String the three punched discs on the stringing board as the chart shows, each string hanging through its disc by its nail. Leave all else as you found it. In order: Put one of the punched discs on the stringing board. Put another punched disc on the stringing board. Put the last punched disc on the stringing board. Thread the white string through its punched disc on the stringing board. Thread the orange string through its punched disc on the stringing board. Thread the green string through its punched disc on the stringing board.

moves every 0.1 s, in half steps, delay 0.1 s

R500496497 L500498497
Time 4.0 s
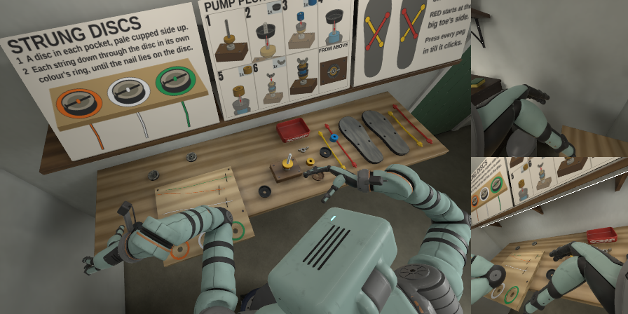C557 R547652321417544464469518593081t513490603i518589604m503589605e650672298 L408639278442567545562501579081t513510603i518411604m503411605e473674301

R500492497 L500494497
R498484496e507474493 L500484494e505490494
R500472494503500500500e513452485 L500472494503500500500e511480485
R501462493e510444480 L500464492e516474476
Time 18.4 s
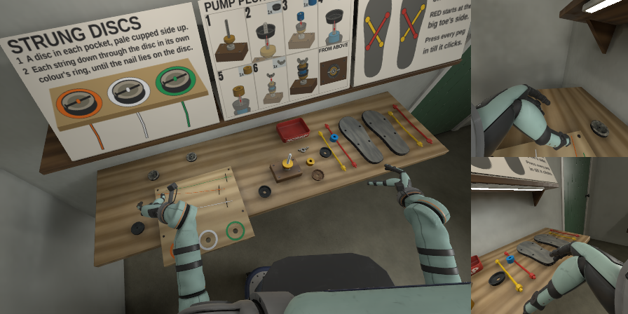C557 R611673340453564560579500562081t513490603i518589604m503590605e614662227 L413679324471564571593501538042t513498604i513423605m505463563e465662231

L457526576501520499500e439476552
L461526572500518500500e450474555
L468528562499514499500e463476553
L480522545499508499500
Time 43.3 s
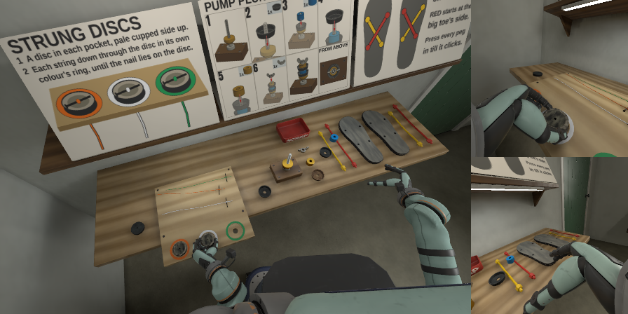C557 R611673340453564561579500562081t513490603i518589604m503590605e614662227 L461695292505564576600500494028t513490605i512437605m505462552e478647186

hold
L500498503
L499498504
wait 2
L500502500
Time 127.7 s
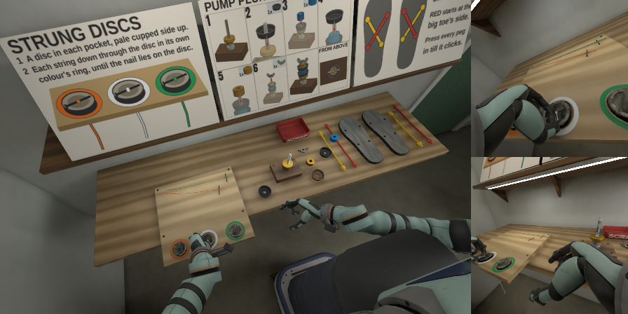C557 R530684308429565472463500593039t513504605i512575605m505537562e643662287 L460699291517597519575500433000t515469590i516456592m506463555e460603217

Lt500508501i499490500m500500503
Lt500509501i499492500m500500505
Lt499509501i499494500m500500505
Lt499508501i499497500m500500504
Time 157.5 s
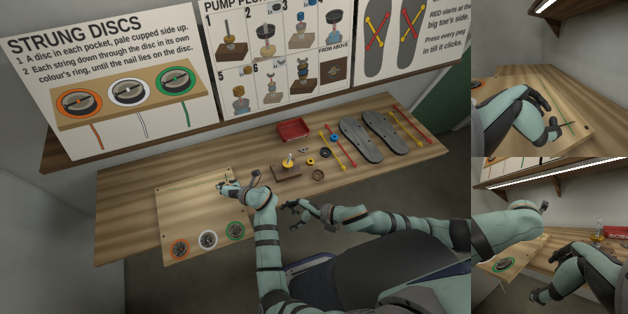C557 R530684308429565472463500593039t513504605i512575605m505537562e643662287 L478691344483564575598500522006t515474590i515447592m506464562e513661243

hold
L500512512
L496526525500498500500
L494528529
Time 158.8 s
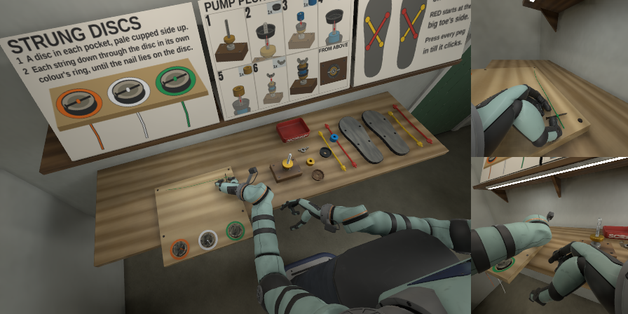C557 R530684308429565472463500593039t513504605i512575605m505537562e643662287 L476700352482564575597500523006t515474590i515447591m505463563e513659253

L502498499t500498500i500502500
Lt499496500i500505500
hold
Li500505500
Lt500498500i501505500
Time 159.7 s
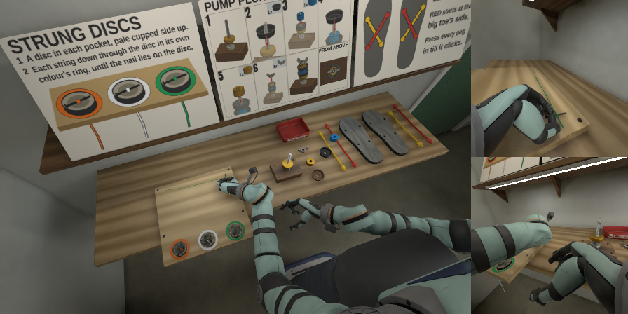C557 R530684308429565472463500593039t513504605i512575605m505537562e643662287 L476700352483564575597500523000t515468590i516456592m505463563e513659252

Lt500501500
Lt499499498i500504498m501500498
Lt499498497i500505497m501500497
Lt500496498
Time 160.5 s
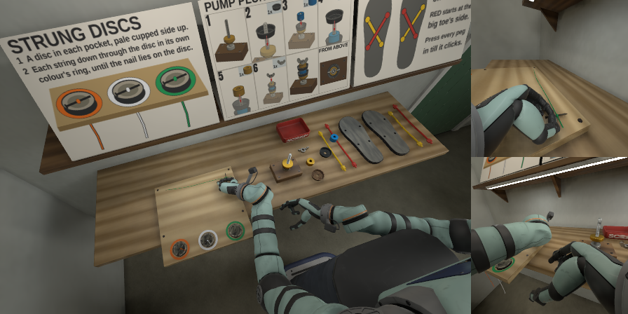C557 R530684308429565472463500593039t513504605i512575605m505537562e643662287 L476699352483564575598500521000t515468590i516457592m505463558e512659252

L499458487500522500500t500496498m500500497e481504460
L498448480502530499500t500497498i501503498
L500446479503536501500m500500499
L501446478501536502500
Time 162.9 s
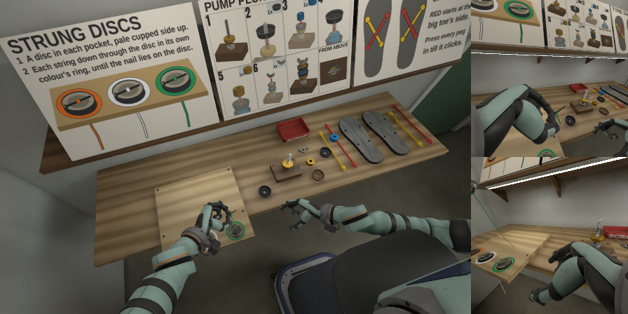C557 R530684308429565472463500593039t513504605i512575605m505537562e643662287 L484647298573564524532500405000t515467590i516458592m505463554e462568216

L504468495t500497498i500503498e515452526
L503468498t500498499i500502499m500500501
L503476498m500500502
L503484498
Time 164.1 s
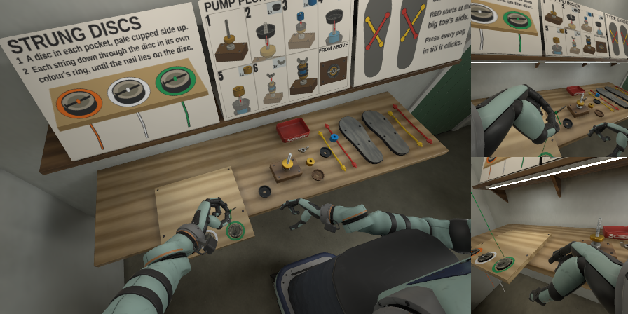C557 R530684308429565472463500593039t513504605i512575605m505537562e643662287 L484639297573564523530500405000t515467590i516458592m505463557e466555222

hold
hold
hold
hold
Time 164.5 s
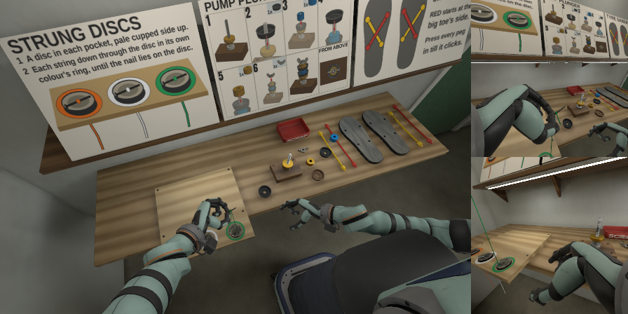C557 R530684308429565472463500593039t513504605i512575605m505537562e643662287 L484639297573564523530500405000t515467590i516458592m505463557e466555222

hold
hold
hold
hold
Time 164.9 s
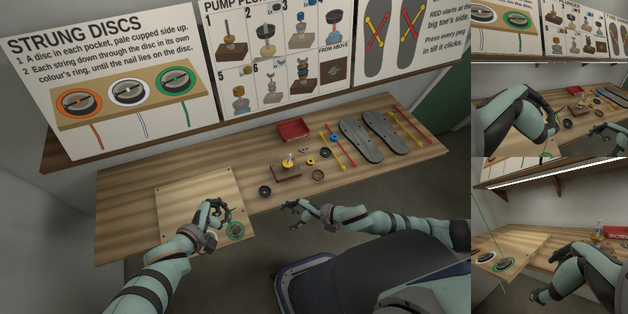C557 R530684308429565472463500593039t513504605i512575605m505537562e643662287 L484639297573564523530500405000t515467590i516458592m505463557e466555222

hold
hold
hold
hold
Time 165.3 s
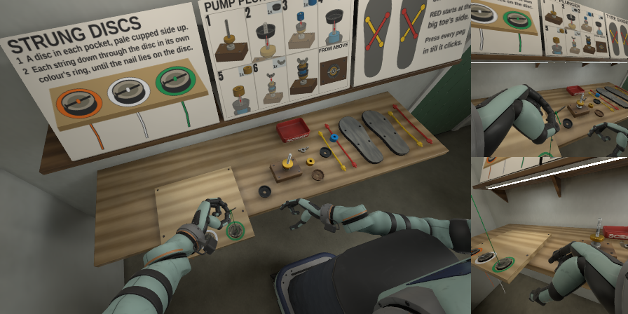C557 R530684308429565472463500593039t513504605i512575605m505537562e643662287 L484639297573564523530500405000t515467590i516458592m505463557e466555222

hold
hold
hold
hold
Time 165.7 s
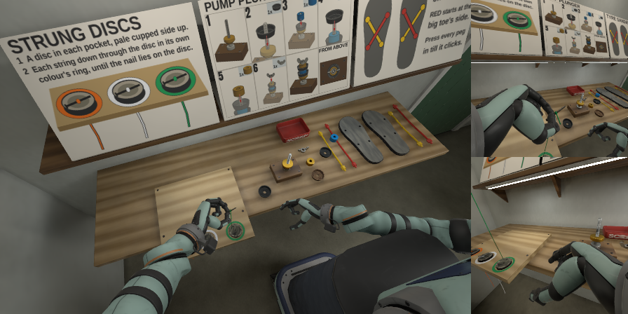C557 R530684308429565472463500593039t513504605i512575605m505537562e643662287 L484639297573564523530500405000t515467590i516458592m505463557e466555222

hold
hold
hold
hold
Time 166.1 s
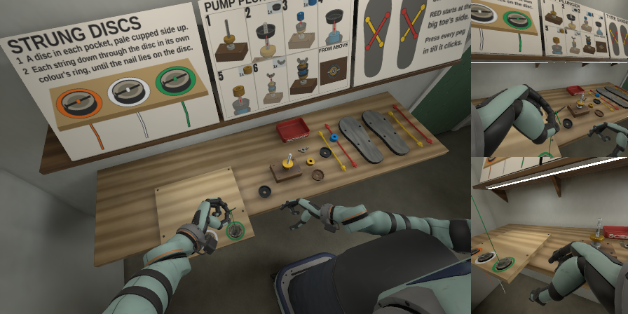C557 R530684308429565472463500593039t513504605i512575605m505537562e643662287 L484639297573564523530500405000t515467590i516458592m505463557e466555222

hold
hold
hold
hold
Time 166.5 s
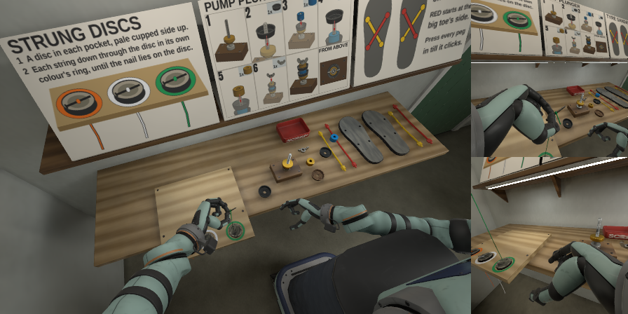C557 R530684308429565472463500593039t513504605i512575605m505537562e643662287 L484639297573564523530500405000t515467590i516458592m505463557e466555222

hold
hold
hold
hold
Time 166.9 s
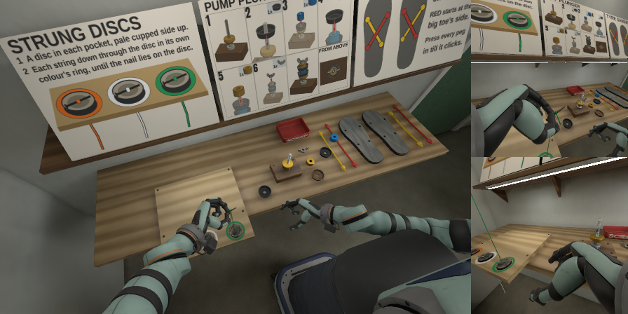C557 R530684308429565472463500593039t513504605i512575605m505537562e643662287 L484639297573564523530500405000t515467590i516458592m505463557e466555222

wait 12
L504498500
hold
L503498501
L503498501
L503500501
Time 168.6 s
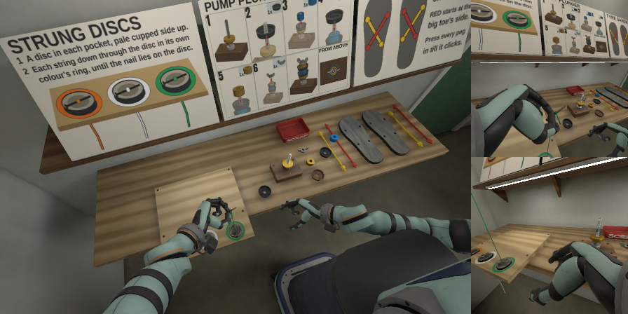C557 R530684308429565472463500593039t513504605i512575605m505537562e643662287 L484640298573564523530500405000t515467590i516458592m505463557e466556222

hold
L504498500
hold
hold
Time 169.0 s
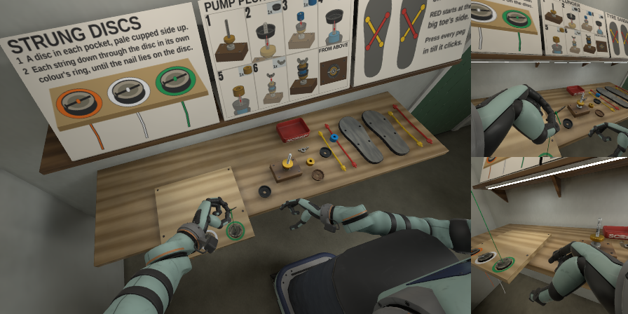C557 R530684308429565472463500593039t513504605i512575605m505537562e643662287 L485640298573564523530500405000t515467590i516458592m505463557e466557221

hold
hold
hold
L504496500
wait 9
L502498499
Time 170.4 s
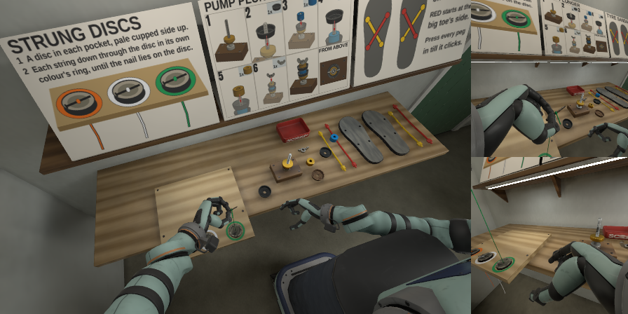C557 R530684308429565472463500593039t513504605i512575605m505537562e643662287 L485640298573564523530500405000t515467590i516458592m505463557e466557221

hold
hold
hold
L502498499
hold
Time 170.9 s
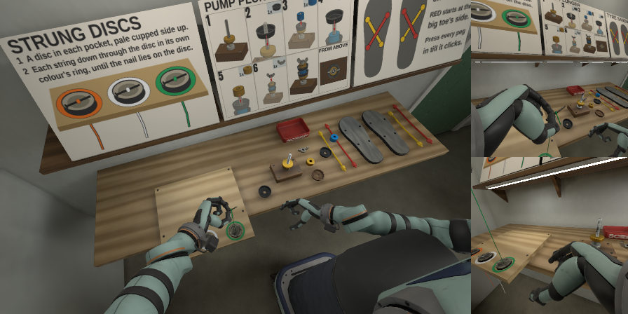C557 R530684308429565472463500593039t513504605i512575605m505537562e643662287 L485640298573564523530500405000t515467590i516458592m505463557e465557221

hold
L502498499
L503500498
L503502498
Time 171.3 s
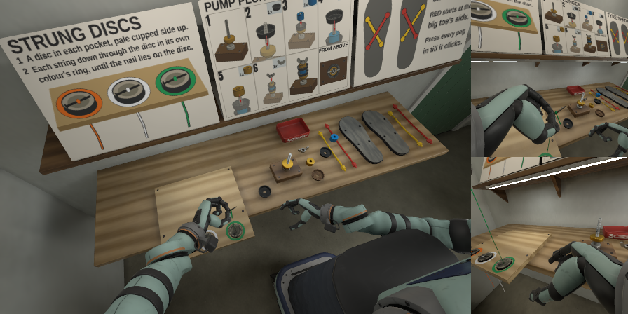C557 R530684308429565472463500593039t513504605i512575605m505537562e643662287 L484641298573564523530500405000t515467590i516458592m505463557e465557221

L502504499
L502506499
L503506498
L503506498
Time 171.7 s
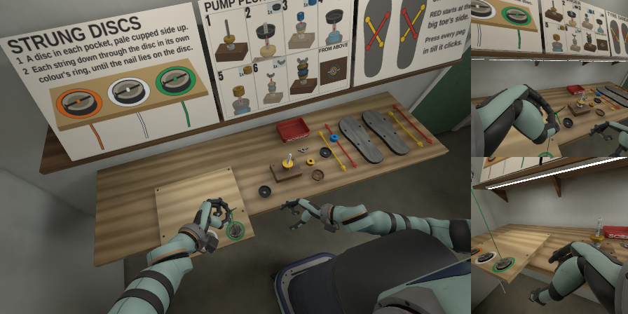C557 R530684308429565472463500593039t513504605i512575605m505537562e643662287 L485642298573564523530500405000t515467590i516458592m505463557e464560220

L502502499
hold
hold
L504494500
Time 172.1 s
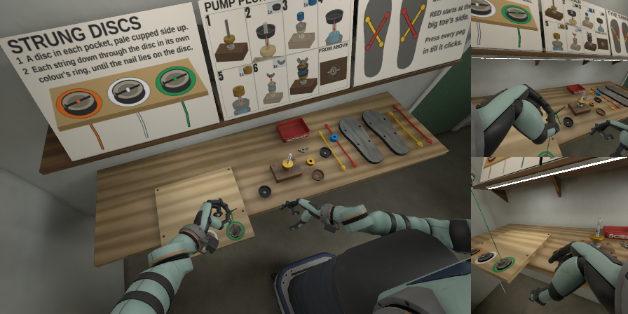C557 R530684308429565472463500593039t513504605i512575605m505537562e643662287 L484643298573564523530500405000t515467590i516458592m505463557e464562219

L504490500
L503486498
L503484498
L504486500
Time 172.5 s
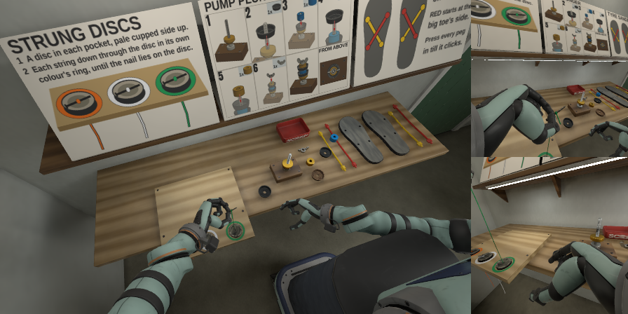C557 R530684308429565472463500593039t513504605i512575605m505537562e643662287 L485642299573564523530500405000t515467590i516458592m505463557e464560220

L504488500
hold
L503494498
hold
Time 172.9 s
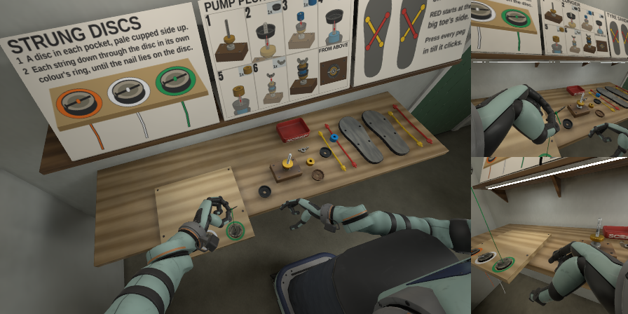C557 R530684308429565472463500593039t513504605i512575605m505537562e643662287 L485640299573564523530500405000t515467590i516458592m505463557e465557221

hold
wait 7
L503496501
hold
hold
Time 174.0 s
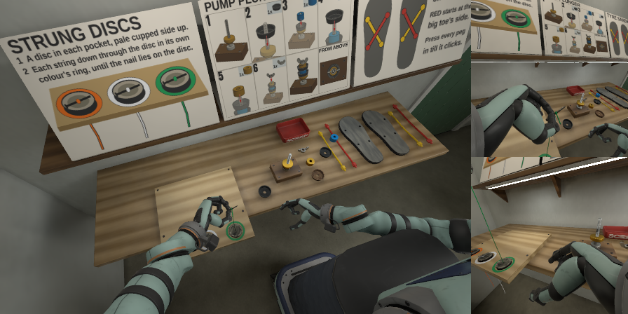C557 R530684308429565472463500593039t513504605i512575605m505537562e643662287 L485640299573564523530500405000t515467590i516458592m505463557e465557221

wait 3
L504500500
hold
L502500499
L502502499
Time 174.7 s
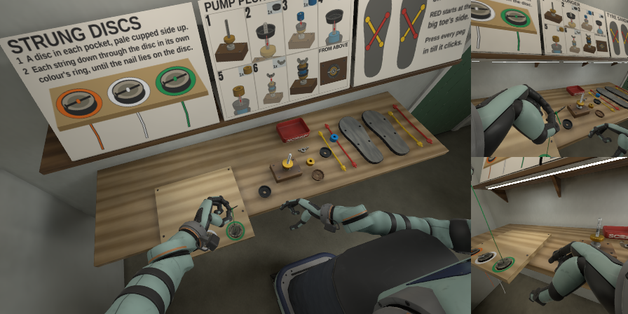C557 R530684308429565472463500593039t513504605i512575605m505537562e643662287 L485641299573564523530500405000t515467590i516458592m505463557e465558221

hold
hold
hold
L503500498
L503502498
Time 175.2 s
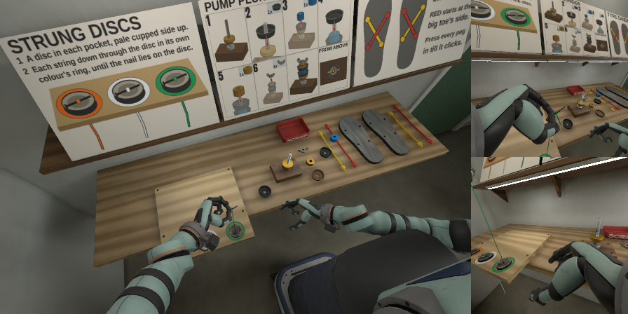C557 R530684308429565472463500593039t513504605i512575605m505537562e643662287 L485641299573564523530500405000t515467590i516458592m505463557e465559220

L502504499
L502504499
L502504499
L502504496
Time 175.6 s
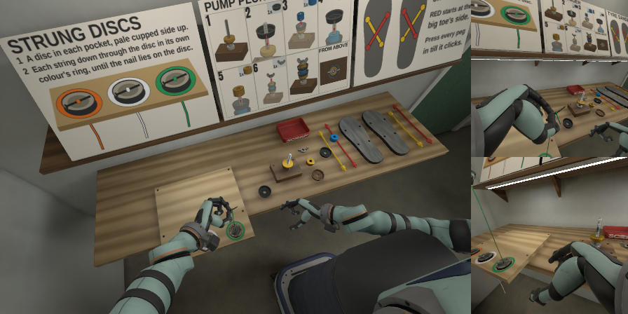C557 R530684308429565472463500593039t513504605i512575605m505537562e643662287 L485643299573564523530500405000t515467590i516458592m505463557e464562219

hold
hold
hold
L503500501
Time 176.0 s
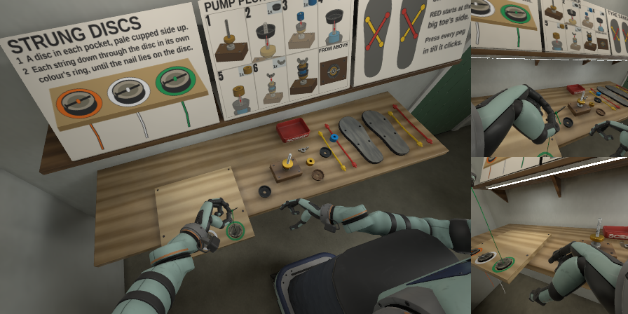C557 R530684308429565472463500593039t513504605i512575605m505537562e643662287 L485644299573564523530500405000t515467590i516458592m505463557e463563218

L501502502
L500504500
L502508499
L503510498
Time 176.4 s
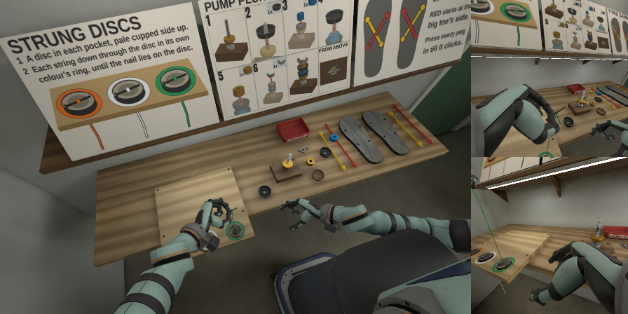C557 R530684308429565472463500593039t513504605i512575605m505537562e643662287 L485645299573564523530500405000t515467590i516458592m505463557e462567216

L503514498
L503518498
L502522499
L502528499
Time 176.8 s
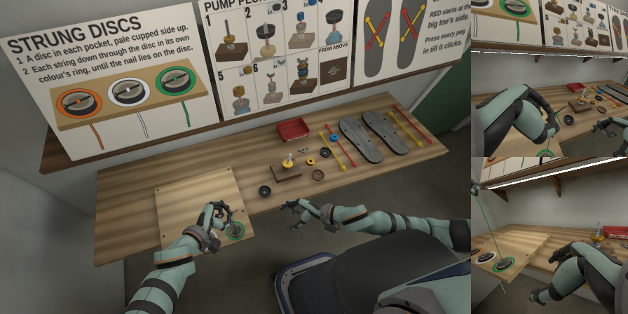C557 R530684308429565472463500593039t513504605i512575605m505537562e643662287 L485649299573564523530500405000t515468590i516458592m505463557e461573213

L502534499
L502538499
L503538498
L503536498
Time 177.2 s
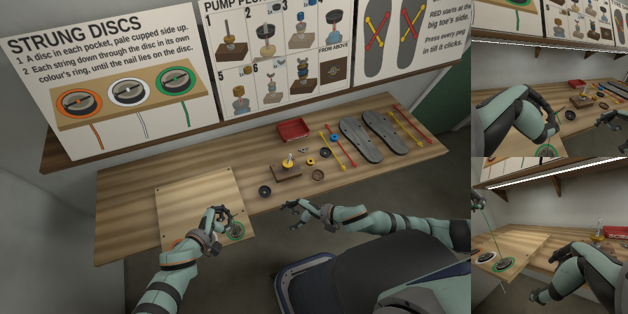C557 R530684308429565472463500593039t513504605i512575605m505537562e643662287 L485658299573564523530500405000t515468590i516458592m505463557e460583212

L502530499t501498499
L502514499
L502502499
hold
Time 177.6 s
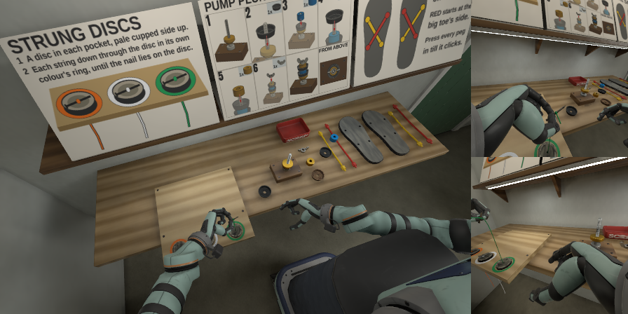C557 R530684308429565472463500593039t513504605i512575605m505537562e643662287 L485664299573564523530500405000t515468590i516458592m505463557e460589212

hold
L503496498
hold
hold
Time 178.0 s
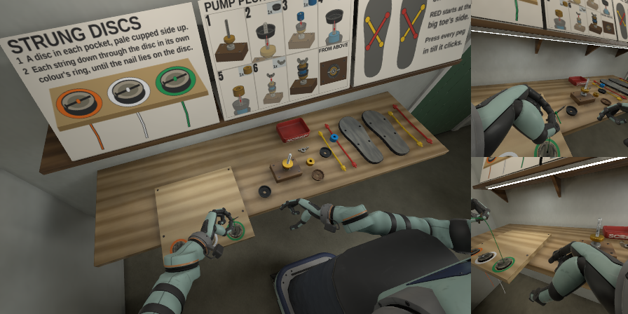C557 R530684308429565472463500593039t513504605i512575605m505537562e643662287 L485664299573564523530500405000t515468590i516458592m505463557e460590212

hold
hold
hold
hold
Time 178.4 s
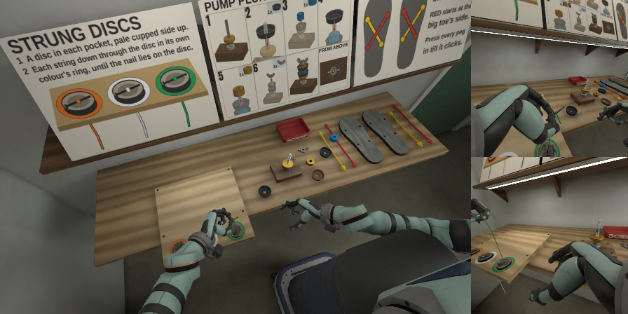C557 R530684308429565472463500593039t513504605i512575605m505537562e643662287 L485664299573564523530500405000t515468590i516458592m505463557e460589212

hold
hold
hold
hold
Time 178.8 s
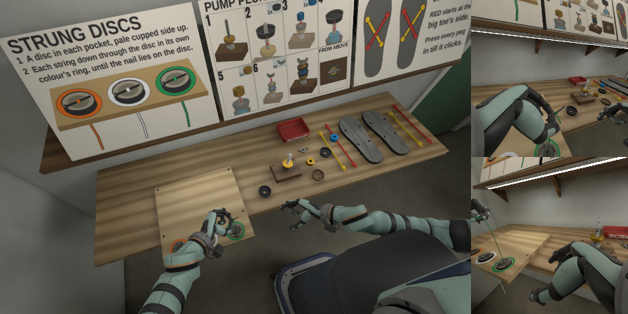C557 R530684308429565472463500593039t513504605i512575605m505537562e643662287 L485664299573564523530500405000t515468590i516458592m505463557e460589212

hold
hold
hold
L502502499
L501506497
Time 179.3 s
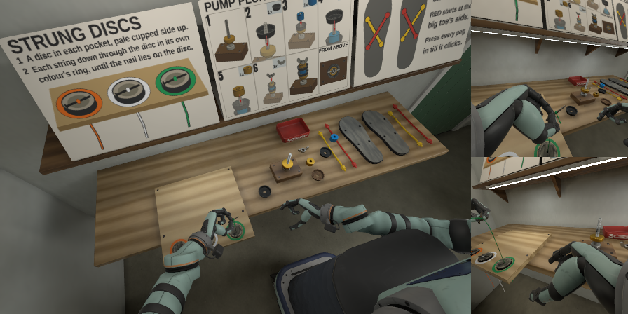C557 R530684308429565472463500593039t513504605i512575605m505537562e643662287 L485664299573564523530500405000t515468590i516458592m505463557e460590212

L502512496
L503518498
L502526499
L501534497
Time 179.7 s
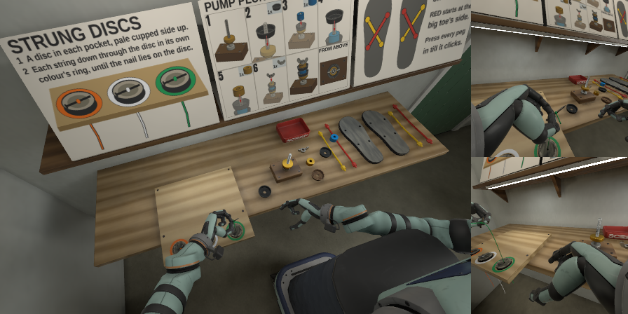C557 R530684308429565472463500593039t513504605i512575605m505537562e643662287 L485668299573564523530500405000t515468590i516458592m505463557e460594212

L503540498
L503544498
L502546499i501503498
L502548499
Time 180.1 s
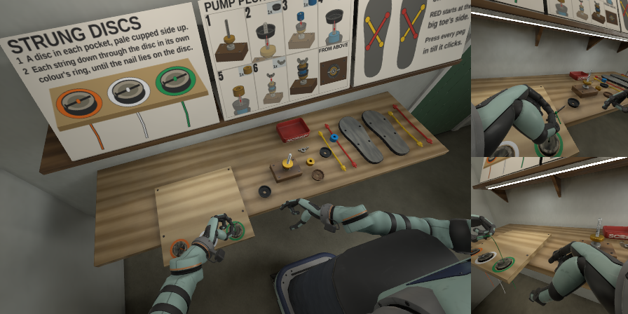C557 R530684308429565472463500593039t513504605i512575605m505537562e643662287 L485677299573564523530500405000t515468590i516458592m505463557e461601213

L502550499t501497499i501504498m500500499
L502548499i501504497
L503538498m500500498
L502526499t501496498i500504497
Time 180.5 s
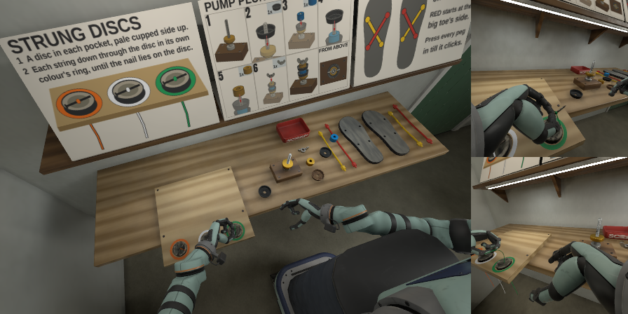C557 R530684308429565472463500593039t513504605i512575605m505537562e643662287 L485689299574564523530500405000t515468590i517458592m505463556e463613215

L502512499
Lt500498499i499503498
Lm500500501
Li501502498
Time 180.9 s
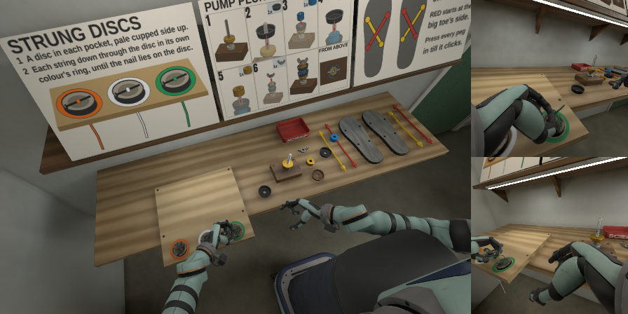C557 R530684308429565472463500593039t513504605i512575605m505537562e643662287 L485692299573564523530500405000t515468590i516458592m505463555e464614215

Lm500500502
hold
hold
hold
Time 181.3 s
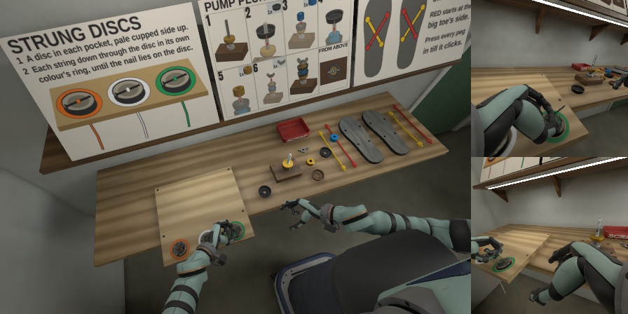C557 R530684308429565472463500593039t513504605i512575605m505537562e643662287 L485692299573564523530500405000t515467590i517457591m505463556e464614215

hold
hold
hold
hold
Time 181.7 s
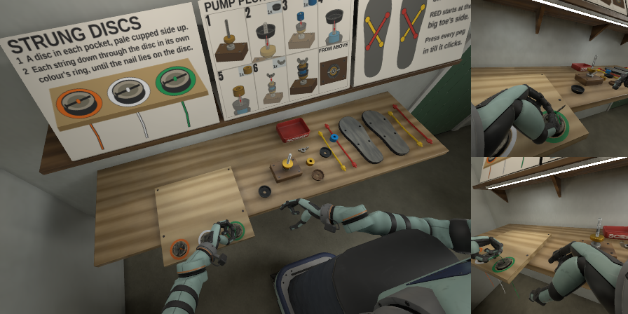C557 R530684308429565472463500593039t513504605i512575605m505537562e643662287 L485692299573564523530500405000t515467590i517457591m505463557e464614215

hold
hold
hold
hold
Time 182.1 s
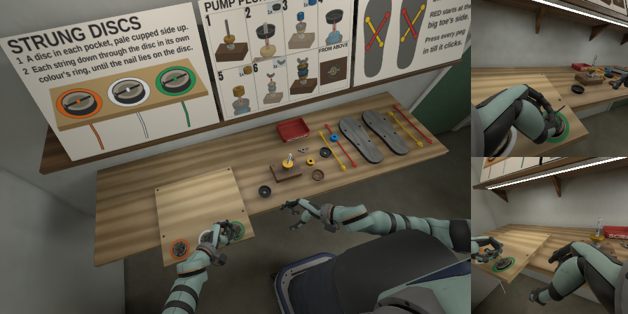C557 R530684308429565472463500593039t513504605i512575605m505537562e643662287 L485692299573564523530500405000t515467590i517457591m505463557e464614215

hold
hold
L502498499
L501500497499500503500
L501502497498500513500
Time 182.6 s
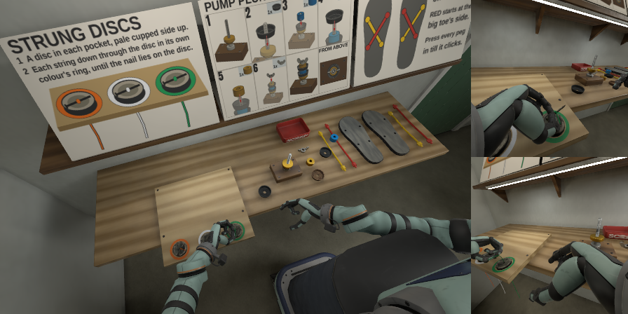C557 R530684308429565472463500593039t513504605i512575605m505537562e643662287 L485692299573564523530500405000t515467590i517457591m505463557e464614215

L502504499495498524500
L501506502490498531500
L502506503489500534500
L504506502490500536500
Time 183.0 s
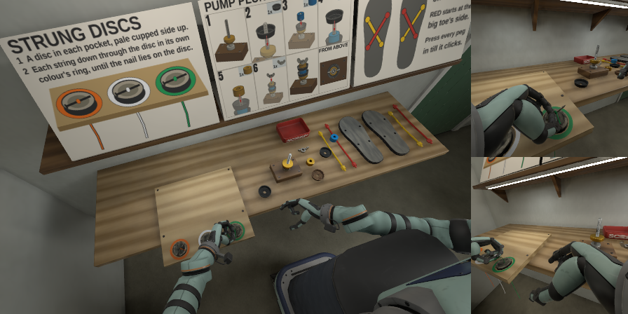C557 R530684308429565472463500593039t513504605i512575605m505537562e643662287 L484694299562576520531500405000t515467590i517457591m505463557e463611216

L504508502490500536500
L502508503489500534500
L502506503489500534500
L501504502491500528500e491482537
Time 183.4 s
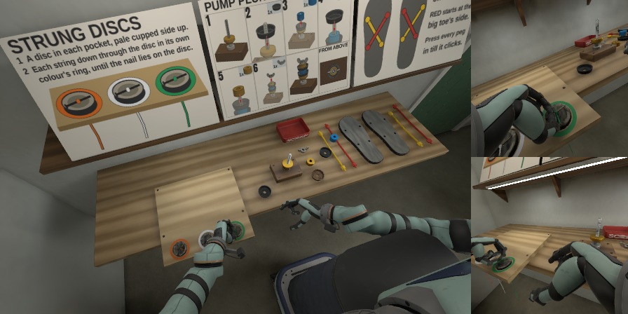C557 R530684308429565472463500593039t513504605i512575605m505537562e643662287 L484698299540591513531500405000t515467590i517457591m505463557e460606222

L501502502493500520500i500503498
L503500501495500512500i500503499
L502498499497500506500
L502500499499500503500
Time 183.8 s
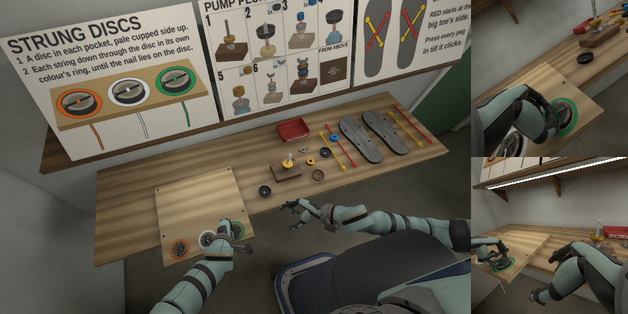C557 R530684308429565472463500593039t513504605i512575605m505537562e643662287 L483699300525597508531500405000t515468590i516457591m505463557e459604227

hold
hold
Lt500497499i500503498
Lm500500499
